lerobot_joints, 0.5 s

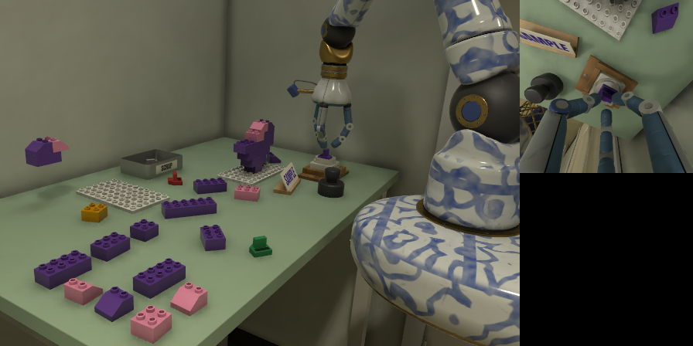R joints 31 23 -14 111 7 47 49, 372 -286 86, 0 0 -100, -14 -99 0, 20, tips 0 -18 146, 15 9 147, -16 9 147. Torso joints 434. Base. Camera 113 745 323, 37 -88 -30, -92 -40 5
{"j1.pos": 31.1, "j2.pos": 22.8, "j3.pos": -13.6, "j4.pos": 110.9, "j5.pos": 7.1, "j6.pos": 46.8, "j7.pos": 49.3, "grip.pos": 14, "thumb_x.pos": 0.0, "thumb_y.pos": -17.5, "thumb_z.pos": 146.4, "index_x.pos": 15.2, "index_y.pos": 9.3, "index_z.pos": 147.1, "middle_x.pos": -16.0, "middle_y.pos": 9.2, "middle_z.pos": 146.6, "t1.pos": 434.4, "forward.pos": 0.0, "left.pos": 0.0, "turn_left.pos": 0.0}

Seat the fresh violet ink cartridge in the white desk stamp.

{"j1.pos": 31.1, "j2.pos": 22.8, "j3.pos": -13.6, "j4.pos": 110.9, "j5.pos": 7.1, "j6.pos": 46.8, "j7.pos": 49.3, "grip.pos": 1, "thumb_x.pos": 0.0, "thumb_y.pos": -7.7, "thumb_z.pos": 146.4, "index_x.pos": 6.7, "index_y.pos": 4.2, "index_z.pos": 146.9, "middle_x.pos": -8.1, "middle_y.pos": 4.1, "middle_z.pos": 146.7, "t1.pos": 434.4, "forward.pos": -0.1, "left.pos": 0.0, "turn_left.pos": 0.0}
